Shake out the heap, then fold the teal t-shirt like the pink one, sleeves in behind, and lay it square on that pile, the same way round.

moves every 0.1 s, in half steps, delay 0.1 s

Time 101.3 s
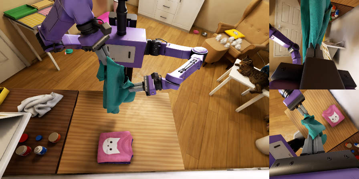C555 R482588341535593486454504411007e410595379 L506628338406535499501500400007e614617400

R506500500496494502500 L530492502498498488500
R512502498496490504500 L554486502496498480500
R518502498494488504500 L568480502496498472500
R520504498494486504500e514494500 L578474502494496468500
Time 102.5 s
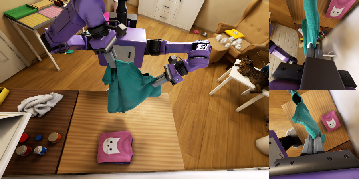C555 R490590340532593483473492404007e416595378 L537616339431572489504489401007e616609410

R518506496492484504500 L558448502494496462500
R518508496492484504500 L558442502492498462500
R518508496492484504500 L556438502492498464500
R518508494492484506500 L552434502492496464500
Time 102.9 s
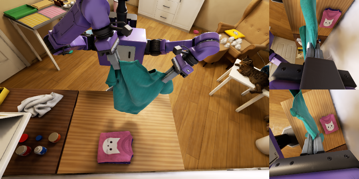C555 R493592339532593482482487402007e419596377 L547607339448584485503484401007e613602410

R518508494492486506500 L548432502494496464500
R516506496494488504500 L540440502494496468500
R512506498496490502500 L530452502496498476500e472464498
L518470500498498486500e484482496
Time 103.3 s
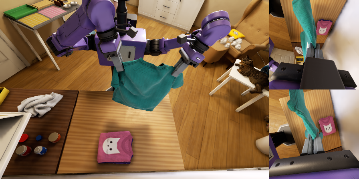C555 R496593338530593481491483402007e422597375 L555596339466592480502480402007e608593411

L508486500
hold
L500500500500500498500
hold
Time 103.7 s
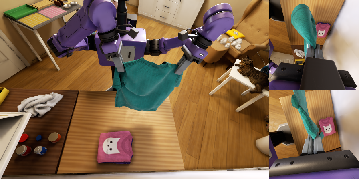C555 R497593338530593481492482402007e423597375 L556593339470593480502479402007e606591410

hold
hold
hold
hold
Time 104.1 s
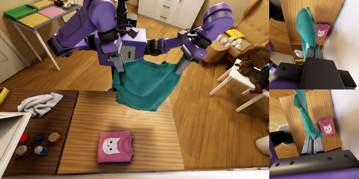C555 R497593338531593481492482402007e423597375 L556593339470593480502479402007e605591410

hold
hold
hold
hold
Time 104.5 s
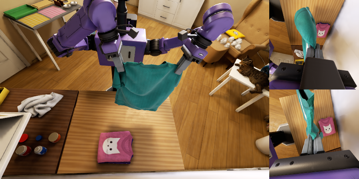C555 R497593338531593481492482402007e423597375 L556593339470593480502479402007e605591410

hold
hold
hold
hold
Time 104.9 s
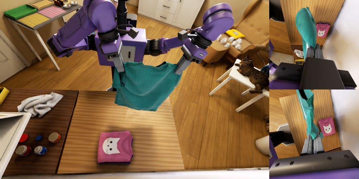C555 R497593338531593481492482402007e423597375 L556593339470593480502479402007e605591410

hold
hold
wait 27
R500474490498498504500 L500476490496512494500
R502450476498498506500 L500452476494524488500
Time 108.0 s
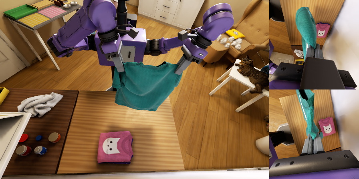C555 R497593338530593481492482402007e423597375 L556593339470593480501479402007e605591410

R504428464498498508500 L500430464492534482500
R502430460498498508500 L500430460492536480500e412440470
R500450470498498508500 L500450470492536478500e426450482
R500478488498498506500 L500476488490536478500
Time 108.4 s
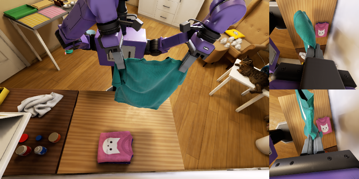C555 R497582331526595481495481402007e437588382 L556582332476595481479476405007e592581405

R500520518498498506500 L500520518492530482500
R500556544 L500558544494524486500
R498584562498500504500e406552456 L500584562496518490500
R496594570500500504500 L498592568496516492500
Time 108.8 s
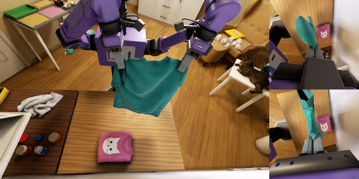C555 R497586335524595480496480402007e434589381 L556587336482596481463475410007e594581407

R496586566500498504500 L498582564496516492500e570556536
R496558546500498506500 L498556544496522488500e542538518
R498520518500498506500 L498518516496526484500e510512500
R500476482 L500474482498522488500e476482482
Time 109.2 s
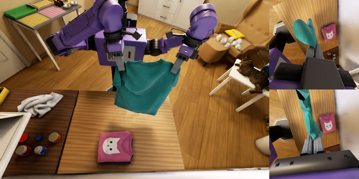C555 R497599345521595479497479402007e421597376 L556599345486597479452475416007e607590413

R500444458 L500444458
R500426444 L500426444
R502420440 L500420440
R502418440 L502418440
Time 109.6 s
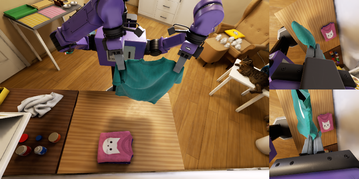C555 R497590338520596480498480402007e427592378 L556591339488597480445477420007e601586410

R502436454 L502436454
hold
R500506504 L500506506e512508500
R498542530 L498542532e554528520
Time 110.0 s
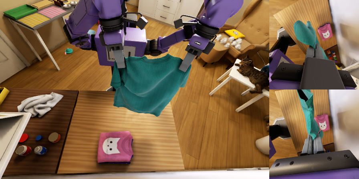C555 R497581331520596480498480402007e441586385 L557581332488597480445477420007e589579404

R496566550 L498566550e578542534
R496580560 L498578558e580548540
R498582564 L498580562e574550540
R498576558 L498574558500500500500e560548534
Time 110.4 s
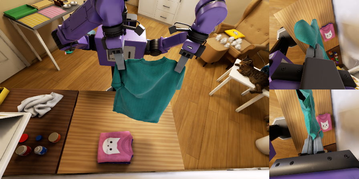C555 R497591339520596479498479402007e429591379 L556592339488597479445476420007e599584409

R498550540 L498548540
R498520514 L500518514
R500486484 L500486482
R500468462 L500468460
